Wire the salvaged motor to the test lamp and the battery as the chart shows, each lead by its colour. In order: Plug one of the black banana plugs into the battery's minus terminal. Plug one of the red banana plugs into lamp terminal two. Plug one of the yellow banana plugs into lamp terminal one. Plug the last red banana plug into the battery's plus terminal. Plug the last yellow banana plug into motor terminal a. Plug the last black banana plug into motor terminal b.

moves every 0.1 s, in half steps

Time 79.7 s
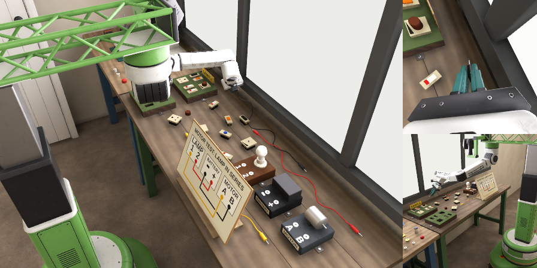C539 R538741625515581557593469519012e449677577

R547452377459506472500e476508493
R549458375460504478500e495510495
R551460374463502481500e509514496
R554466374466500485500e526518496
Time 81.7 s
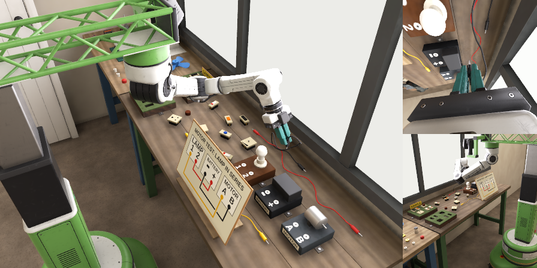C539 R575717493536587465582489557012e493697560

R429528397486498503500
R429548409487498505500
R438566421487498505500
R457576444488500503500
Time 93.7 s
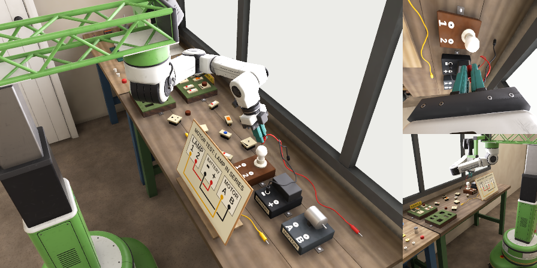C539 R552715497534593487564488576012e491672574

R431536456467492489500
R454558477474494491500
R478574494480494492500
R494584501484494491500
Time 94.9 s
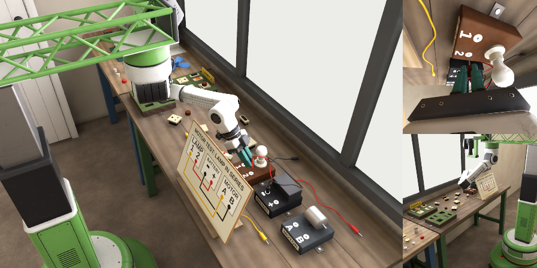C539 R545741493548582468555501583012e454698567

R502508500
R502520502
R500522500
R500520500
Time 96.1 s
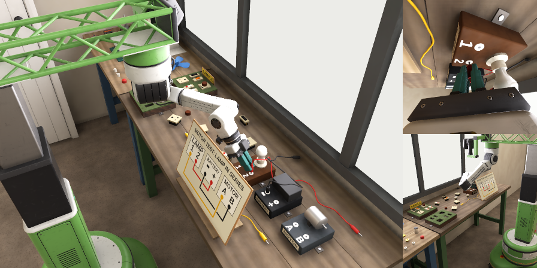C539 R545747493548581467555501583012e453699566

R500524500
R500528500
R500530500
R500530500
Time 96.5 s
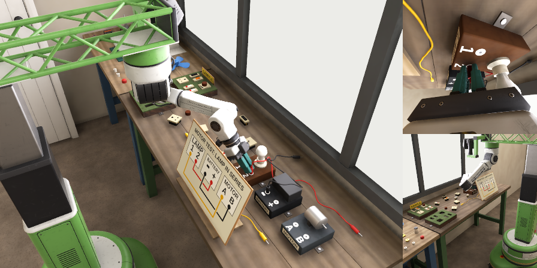C539 R545750493549580467555500583012e452700565

hold
hold
hold
R500510500
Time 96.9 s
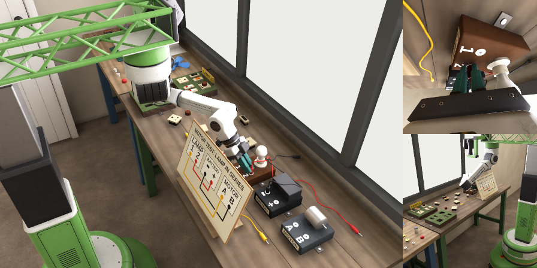C539 R545750493549580467555501583012e451700565

R500500500
R500498500
hold
hold
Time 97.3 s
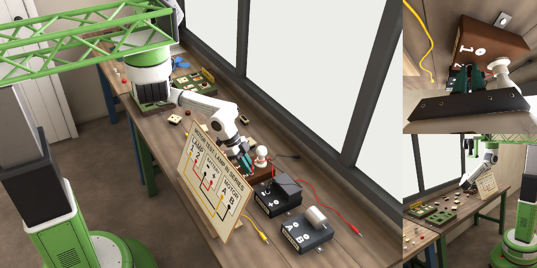C539 R545750493548582468555501583012e453700565

hold
R500498500500500500512
hold
hold
hold
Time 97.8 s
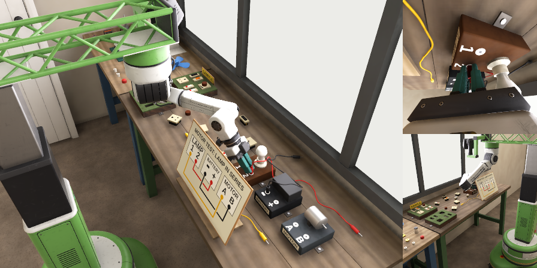C539 R545750493548582467555501583016e453700565

hold
hold
hold
hold
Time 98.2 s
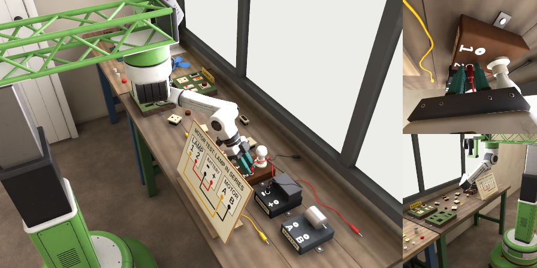C539 R545750493548582468555501583024e453700565

R484480512510502508500
R465460528520506518500
R442454553531510530500
R426460575539512539500
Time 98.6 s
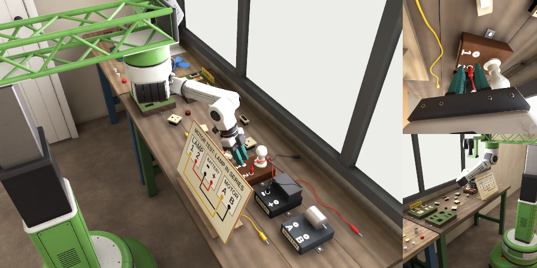C539 R536743501533592480560496580024e457692571

R413472590542516544500
R407484598541516546516
R404490603537516549500
R404494603536516552500
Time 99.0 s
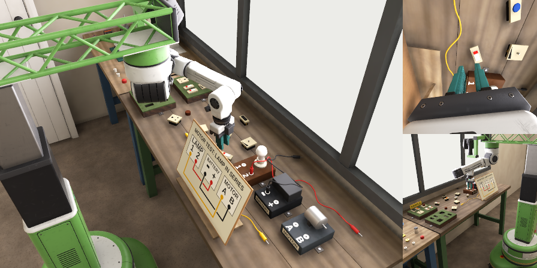C539 R517739522500600506570496571026e462672579

R403500601536516554500
R405502598534516554500e527436511
R406504596533514556500e522462506
R409508591532512554500e518486500
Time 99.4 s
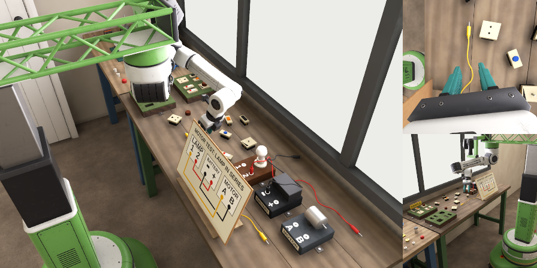C539 R497740542465588531577508564040e466660582

R418516585537512547500e534498495
R429524577543514538500e550500495
R450532562544516523500e563510490
R469534546539516510500e558524485
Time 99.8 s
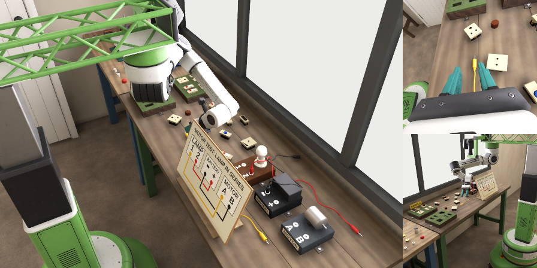C539 R484745557452566558581508558040e474660581

R484528528531512501500
R493520514520508498500
R497510507510504498500
hold
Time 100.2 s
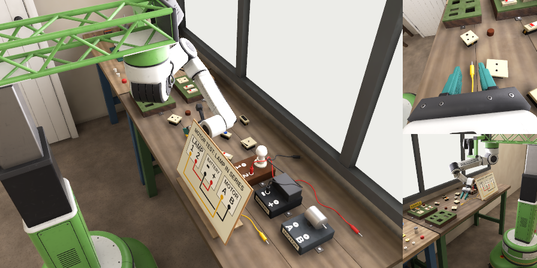C539 R483749560455558568584500555040e480664579

hold
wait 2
R490520512500498502487
R481540525502496502500
R479546527502496502500
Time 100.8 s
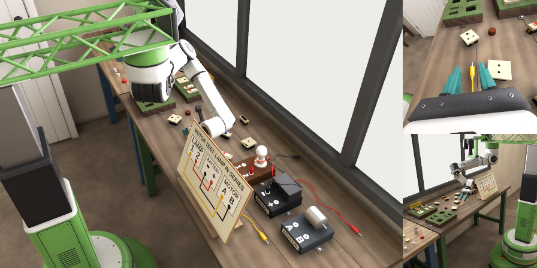C539 R481753562454557568583500556040e478666579

R484540522500496500500
R492534512
R497528505
R500518500
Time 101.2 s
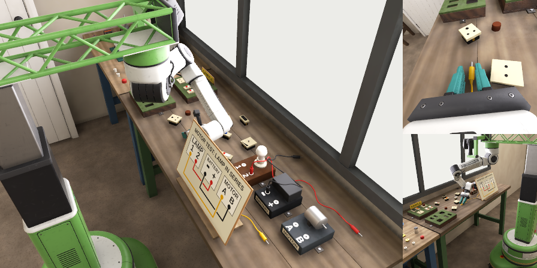C539 R479761565453557567582500557027e477670578

R500510500
R500504500
R500504500500500500500
hold
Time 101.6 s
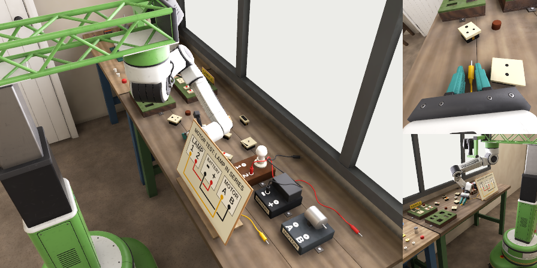C539 R479761565453556568582500557027e477671578

hold
R500504500498500500473
hold
hold
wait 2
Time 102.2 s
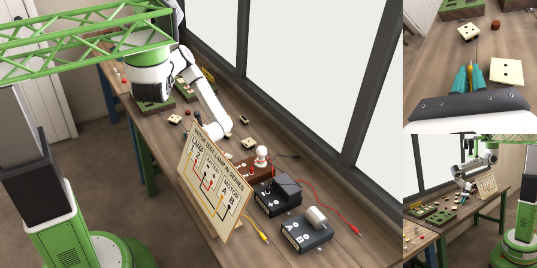C539 R480761566453556568582500557013e477671578

hold
hold
hold
R496496499
R496478499
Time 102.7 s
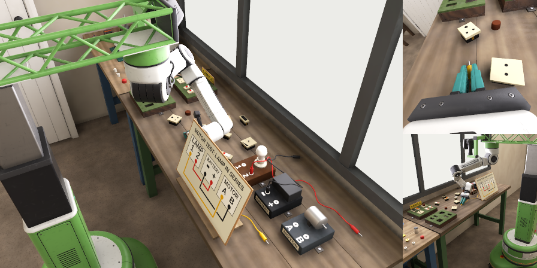C539 R479761565453557567582501557012e477671578

R498464500
R500462500
R500472500
hold
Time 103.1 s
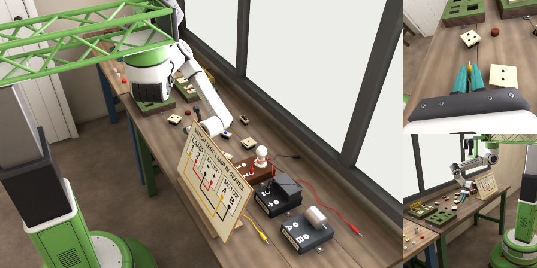C539 R479754565453557567582501557012e476666580

R500496500
hold
hold
R508482488487498499500
R518464471471496498500
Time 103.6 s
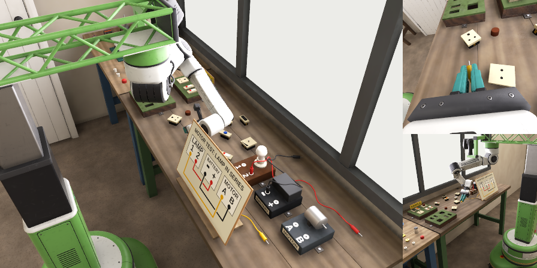C539 R480752564452561563581504558012e475664580

R537458445454494498500e455472510
R555460425446496497500e456494505
R567462412441498492500e470494504
R572464407440502486500e482496502
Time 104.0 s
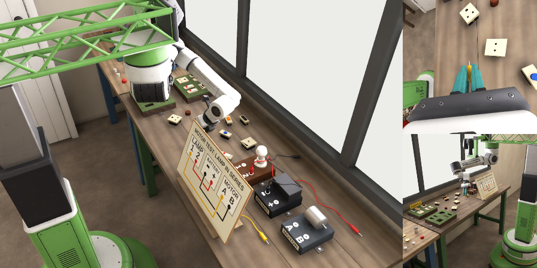C539 R492743548454582534581523554012e468659582

R574466408442506480500
R575468410445508473500
R579472409446508469500
R584478408447506464500
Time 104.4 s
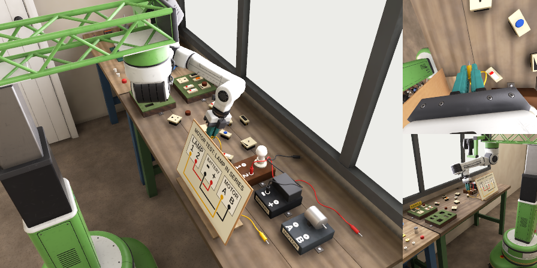C539 R508737529472596500588525539012e463662582

R593484410449504462500
R598488415451500462500
R600492425453500461500e487572478
R597500436455502461500e486576472
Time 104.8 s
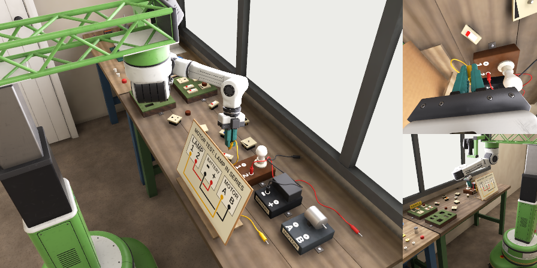C539 R528734512498594467594512531012e461675578

R580516452460502466500
R558532467467500470500
R534538478477500478500
R516536488487500488500
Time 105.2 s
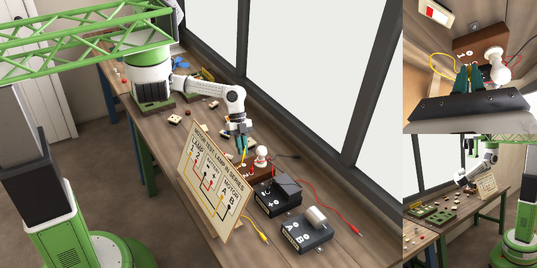C539 R539740506515584447596501528012e456691571

R505522497495498495500
hold
hold
hold
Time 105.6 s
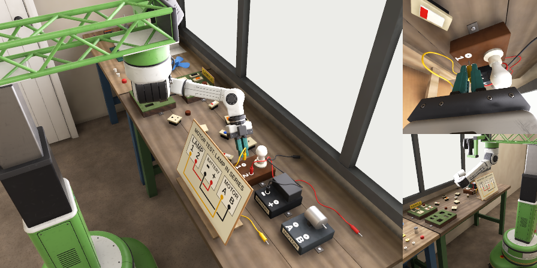C539 R539742506516583447596500529012e454693570

hold
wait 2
R500510500
R498518500
R498520500
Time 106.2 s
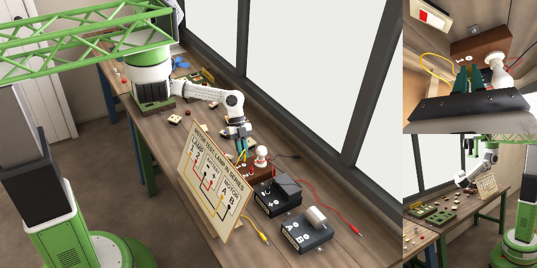C539 R539745506516583446596500529012e454694569

R500518500
R500518500
R500516500
R500512498
